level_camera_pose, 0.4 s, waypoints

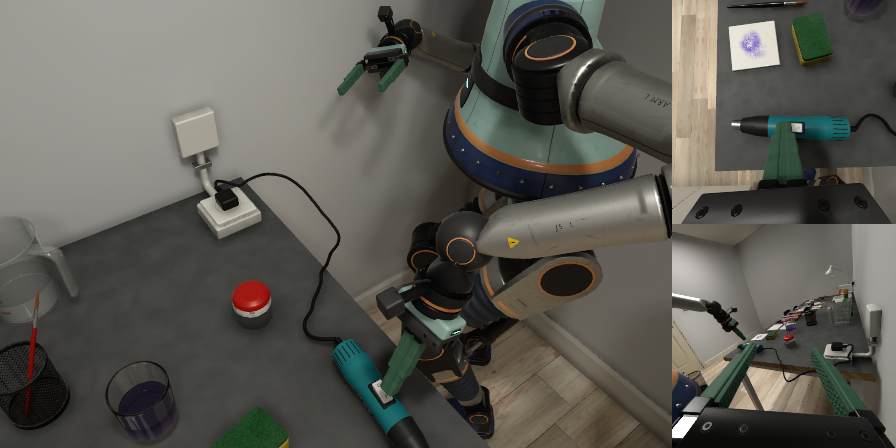R 51 508 946, -45 7 -89, -83 34 45, 80. L 73 630 377, -32 92 -23, -61 -1 79, 0. Camera 721, 0 68 74, 100 0 0
R513627487455507411417534545080 L518658344468592477439499579000

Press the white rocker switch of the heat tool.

R513627486 L523641347468592477439499579050
